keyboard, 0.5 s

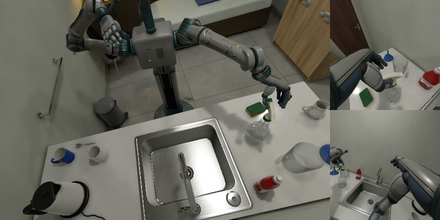R -241 427 634, 53 79 -31, 12 -43 -90, 93, tips 15 -37 105, 21 130 99, 4 132 102, -13 132 100, -32 124 76. L 339 632 372, -2 87 -50, -100 0 3, 41, tips 15 -20 122, 21 -76 123, 4 -77 123, -12 -77 120, -28 -77 107. Camera 961, -15 84 53, 99 17 0

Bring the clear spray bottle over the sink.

L> a1 f22 s16 x10 thumb 0 -3 0 index 0 5 0 middle 0 5 0 ring 0 7 0 little 0 8 1
